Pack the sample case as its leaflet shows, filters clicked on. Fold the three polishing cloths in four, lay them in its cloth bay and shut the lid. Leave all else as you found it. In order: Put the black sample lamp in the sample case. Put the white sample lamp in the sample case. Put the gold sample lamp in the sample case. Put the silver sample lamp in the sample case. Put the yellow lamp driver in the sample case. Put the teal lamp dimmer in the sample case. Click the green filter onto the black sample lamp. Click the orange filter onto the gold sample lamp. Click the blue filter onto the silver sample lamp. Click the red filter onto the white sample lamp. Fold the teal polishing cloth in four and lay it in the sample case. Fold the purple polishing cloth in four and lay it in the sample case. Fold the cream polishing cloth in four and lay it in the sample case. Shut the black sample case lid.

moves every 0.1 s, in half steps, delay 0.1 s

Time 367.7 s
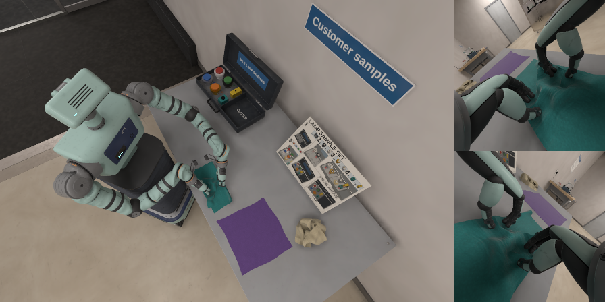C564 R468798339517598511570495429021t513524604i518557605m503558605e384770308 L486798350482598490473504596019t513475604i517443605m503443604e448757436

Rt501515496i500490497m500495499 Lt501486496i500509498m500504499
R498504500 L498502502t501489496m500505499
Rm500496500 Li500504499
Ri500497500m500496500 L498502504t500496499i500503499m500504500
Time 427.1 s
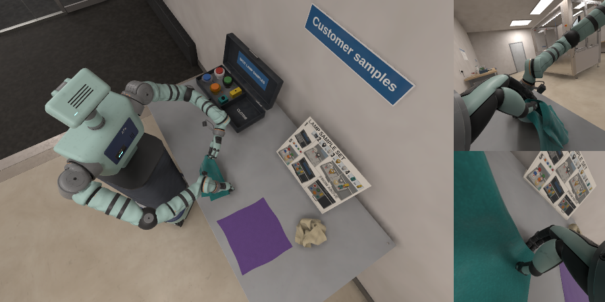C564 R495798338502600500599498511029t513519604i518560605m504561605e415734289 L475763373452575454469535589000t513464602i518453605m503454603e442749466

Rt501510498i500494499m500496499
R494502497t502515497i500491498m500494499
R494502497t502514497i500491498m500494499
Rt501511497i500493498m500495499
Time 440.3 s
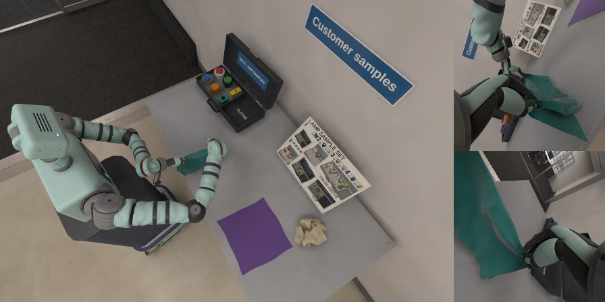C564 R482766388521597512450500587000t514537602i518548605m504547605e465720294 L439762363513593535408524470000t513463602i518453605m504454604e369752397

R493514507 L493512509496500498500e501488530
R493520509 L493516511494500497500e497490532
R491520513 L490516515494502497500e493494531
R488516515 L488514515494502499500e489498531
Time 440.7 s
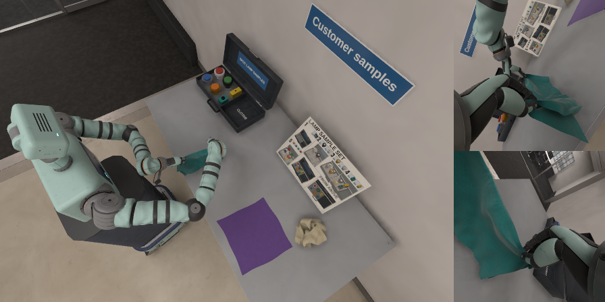C564 R481770390521597512450500587000t514537602i518548605m504547605e464722296 L438766365515593532408525470000t513463602i518453605m504454604e368751403

R488510517498500498500 L488512517494502499500
R486506519498502498500 L486510521494502497500
R486504523498502498500 L483506524492502497500
R483504524496500498500 L483504526492500497500
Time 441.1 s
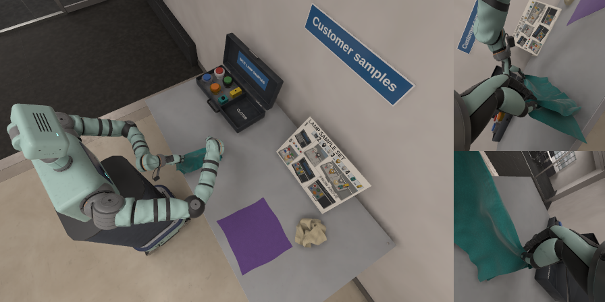C564 R479773394522597511451501587000t514537602i518548605m504547605e463723300 L435769369517595527408525470000t513463602i518453605m504454604e364751410

R481504526496500498500 L483504526494500497500
R483502526498502498500 L483506526494502499500
R483504524498502498500 L483506524494502499500
R482506522496502498500 L484508522494502497500
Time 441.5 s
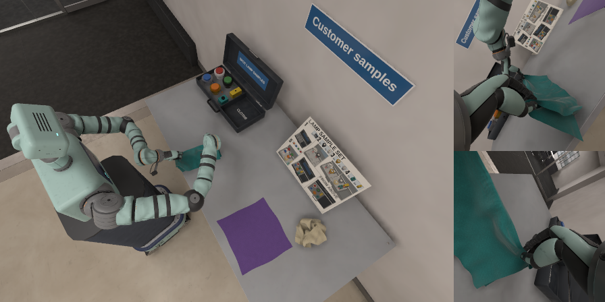C564 R476775400524597508452504588000t514537602i518548605m504547605e462724306 L432771375518596522408524470000t513463602i518453605m504454604e359752417

R484506522494502495500 L486510523492502497500
R486506523494502495500 L486512523490502497500
R486510523492502495500 L486512523488502497500
R484510522492502495500 L486514521488502497500
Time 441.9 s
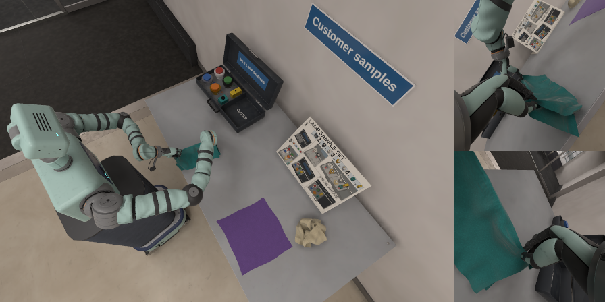C564 R473777405527596503453510588000t514537602i518548605m504547605e461724313 L429774379521597515408525469000t513463602i518453605m504454604e353751424

R484512522492502495500 L486516521490502497500
R486514521492502495500 L486518519490504497500
R486512521494502495500 L488518519490504495500
R486512521494502495500 L488518519490502497500
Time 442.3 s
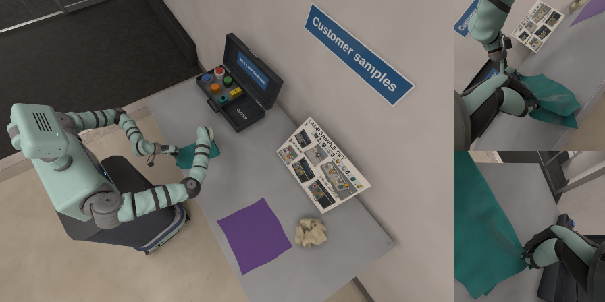C564 R470781409530595498455516588000t514537602i518548605m504547605e458724320 L427778384524597507408525470000t513463602i517453605m504454604e346750430

R486512519492502495500 L488518519490502497500
R486514519492502495500 L488516519490502497500
R486514521492502495500 L488516519490502497500
R486514519492502495500 L488518517490502497500
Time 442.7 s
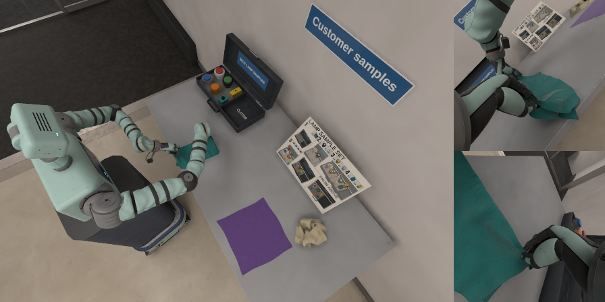C564 R468784414533594492457523587000t514537602i518548605m504547605e454724327 L425783388526597500408525469000t513463602i517453605m504454604e340749434

R486514519492502495500 L488520517490504497500
R486514519492502495500 L488518517492504497500
R486514519492502495500 L488518517492502497500
R488514519492502495500 L488520515490502497500
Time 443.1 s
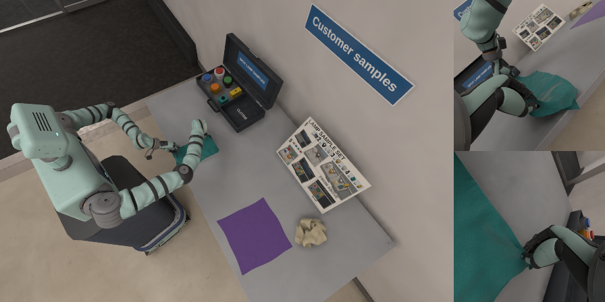C564 R465788418535592485459529586000t514537602i518548605m504547605e448725335 L423787392528596493408525470000t513463602i517453605m504454604e333748438

R488514517492502495500 L488520517490502497500e478490516
R486514517494502495500 L490518517492502497500
R486514519496502496500 L490516515490502497500
R488512519496502496500 L490516515490502497500
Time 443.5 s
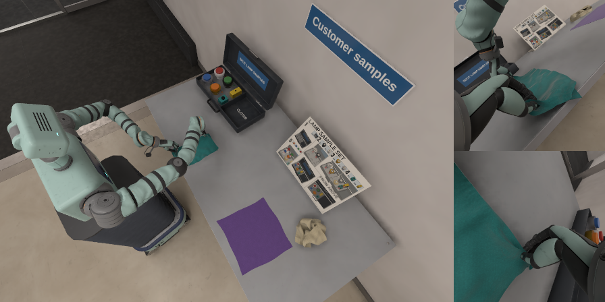C564 R463792423538590480462535586000t514537602i518548605m504547605e440725344 L421792395530594485408524469000t513463602i517453605m504454604e328747441

R488510517496502498500 L491516513492502497500
R489508513 L491512511492502497500
R491504507498500498500e433488547 L493508507494502497500
R494500501e429484545 L496504504
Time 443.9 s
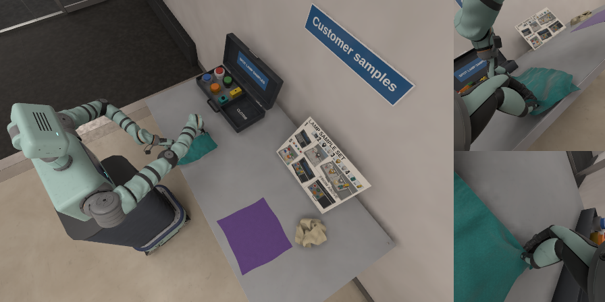C564 R461795426539589478463537585000t514537602i518548605m504547605e428724354 L419795398532593479408525469000t513463602i517453605m504454604e323746442

R494498495e455490525 L498500500
Re485498508
hold
hold
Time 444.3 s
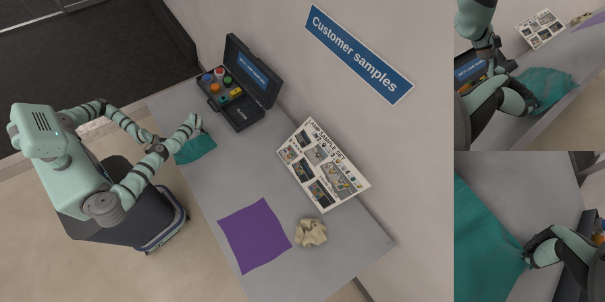C564 R460796426539589478463538585000t514537602i518548605m504547605e421722357 L419796398532593479408525469000t513463602i517453605m504454604e323746442

hold
hold
R499494494
R501492492 L500498496
hold
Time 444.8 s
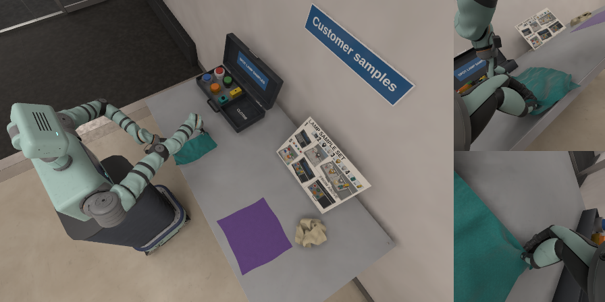C564 R461795426539589478463538585000t514537602i518548605m504547605e420722358 L419796398532593479408525469000t513463602i517453605m504454604e323747441

hold
hold
R496496496e545514473 L498496496
R492496495e571520457 L494496495
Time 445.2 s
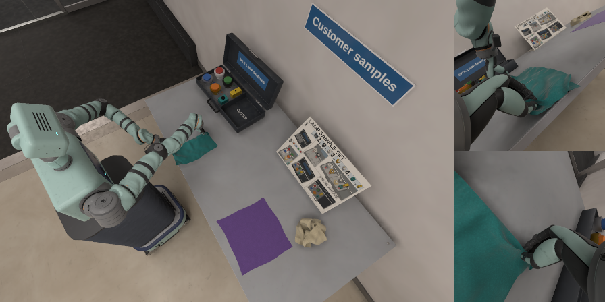C564 R461795426539589477463538585000t514537602i518548605m504547605e424723356 L419796398532593479408525469000t513463602i517453605m504454604e323747441

R491494489e558512464 L490498495
R485498488e537506476 L486498495
R481496490500500500500 L485496494
R481496490 L485496494
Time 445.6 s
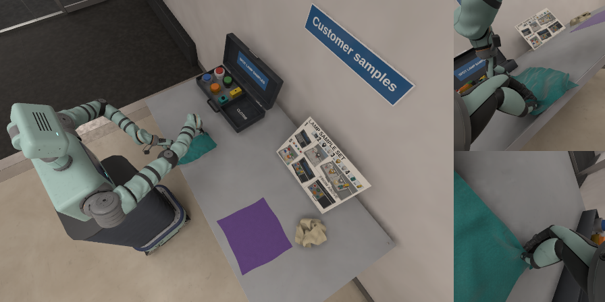C564 R459795425539589477463538585000t514537602i518548605m504547605e434725349 L417796397532593479408525469000t513463602i517453605m504454604e321747441

R485496490 L485496494
R487496493 L486498495
R490496495 L492498495
R494496495 L496498496
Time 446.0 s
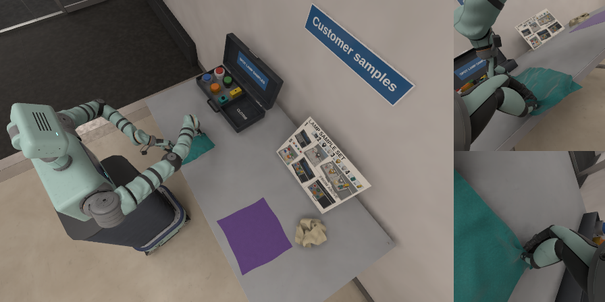C564 R455795424540589477463538585000t514537602i518548605m504547605e437725347 L414796396532593479408525469000t513463602i517453605m504454604e319747441

L496498498
hold
hold
hold
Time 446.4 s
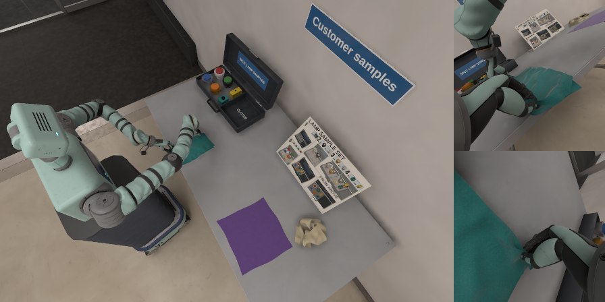C564 R455795424539589477463538585000t514537602i518548605m504547605e437725347 L413796396532593479408525469000t513463602i517453605m504454604e318747441

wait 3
R498496498t500508497i499491497
Rt500502499i499495498m500498499
R496496498t499493502i500501500m499503500
R496496500t499491502i500504500m499505500
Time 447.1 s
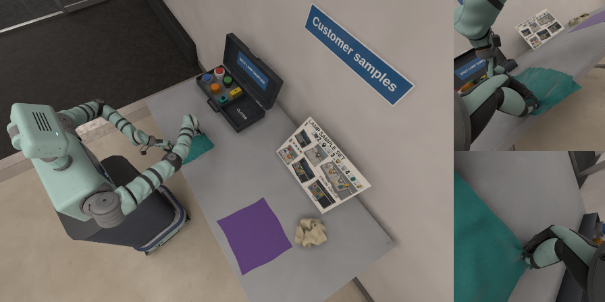C564 R455795425539589477463538585000t513535603i517548605m504547604e436725347 L413796396532593479408525469000t513463602i517453605m504454604e318747441

Rt499488502i500507501m500508501
R498496498t500492501m500505501
R498496498t500494500i500505500m500504500
R498494500t500496500i500503500m500503500
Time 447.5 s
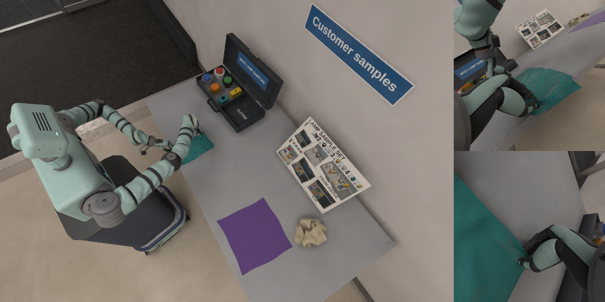C564 R455795425539589477463538585017t513524604i517554606m503554605e436725348 L413796396532593479408525469000t513463602i517453605m504454604e318747441

Rt500496500i500504500m500504500
Rt500496500i500504500m500504500
R498494498t500495500i500505500m500505500
R498492498504500502500i500504500m500504500
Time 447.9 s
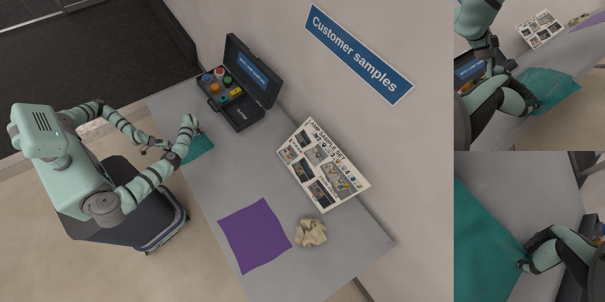C564 R454795426539589477463538585027t513520604i518559605m503559605e435725348 L413796396532593479408525469000t513463602i517453605m504454604e318747441

R498488498506498505500t500496500i500504500m500504500
R498480496510498505500t500496500i500504500m500504500
R498470496512496505500t500495500i500504500m500504500
R499466494511496507500t500495500i500504500m500504500
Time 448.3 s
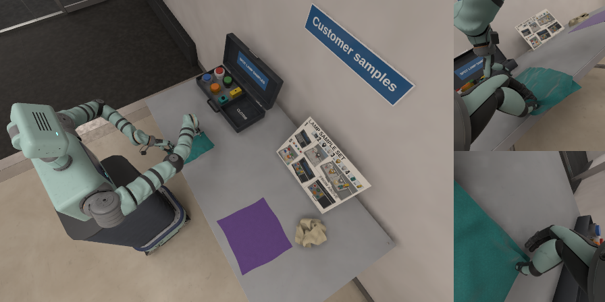C564 R454791426537592484460531586036t512515604i518564605m503564605e441724344 L413796396532593479408525469000t513463602i517453605m504454604e318747441

R499468494511500509500t500496500i500504500m500504500
R501472494511504509500t500496500m500503500
R501476488511510511500i500503500m500503500
R502478478511518513500
